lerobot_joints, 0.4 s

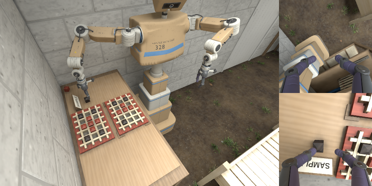R joints 77 121 -110 97 -57 4 59, 31 -651 894, 0 1 -100, 99 11 0, 45, tips 0 -31 146, 0 31 146. L joints 105 14 -112 102 -69 10 -31, 367 143 977, 0 0 -100, 88 -47 0, 45, tips 0 31 146, 0 -31 146. Torso joints 571. Base. Camera 874 -635 1718, -61 32 -73, 45 89 1
{"right_j1.pos": 76.5, "right_j2.pos": 121.4, "right_j3.pos": -109.9, "right_j4.pos": 96.5, "right_j5.pos": -57.5, "right_j6.pos": 4.0, "right_j7.pos": 58.8, "right_grip.pos": 36, "right_thumb_x.pos": 0.0, "right_thumb_y.pos": -30.9, "right_thumb_z.pos": 146.1, "right_index_x.pos": 0.0, "right_index_y.pos": 30.5, "right_index_z.pos": 146.4, "left_j1.pos": 105.4, "left_j2.pos": 14.3, "left_j3.pos": -112.4, "left_j4.pos": 102.4, "left_j5.pos": -68.9, "left_j6.pos": 10.2, "left_j7.pos": -31.2, "left_grip.pos": 36, "left_thumb_x.pos": 0.0, "left_thumb_y.pos": 31.4, "left_thumb_z.pos": 145.7, "left_index_x.pos": 0.0, "left_index_y.pos": -30.7, "left_index_z.pos": 146.4, "t1.pos": 570.6, "forward.pos": 0.0, "left.pos": 0.0, "turn_left.pos": 0.0}

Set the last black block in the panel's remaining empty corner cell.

{"right_j1.pos": 76.4, "right_j2.pos": 122.2, "right_j3.pos": -113.6, "right_j4.pos": 92.1, "right_j5.pos": -54.1, "right_j6.pos": 6.2, "right_j7.pos": 54.3, "right_grip.pos": 35, "right_thumb_x.pos": 0.0, "right_thumb_y.pos": -30.9, "right_thumb_z.pos": 146.0, "right_index_x.pos": 0.0, "right_index_y.pos": 30.9, "right_index_z.pos": 146.3, "left_j1.pos": 105.3, "left_j2.pos": 14.3, "left_j3.pos": -112.4, "left_j4.pos": 102.3, "left_j5.pos": -68.9, "left_j6.pos": 10.2, "left_j7.pos": -31.2, "left_grip.pos": 36, "left_thumb_x.pos": 0.0, "left_thumb_y.pos": 31.5, "left_thumb_z.pos": 145.8, "left_index_x.pos": 0.0, "left_index_y.pos": -30.9, "left_index_z.pos": 146.1, "t1.pos": 570.7, "forward.pos": -0.1, "left.pos": -0.1, "turn_left.pos": 0.0}
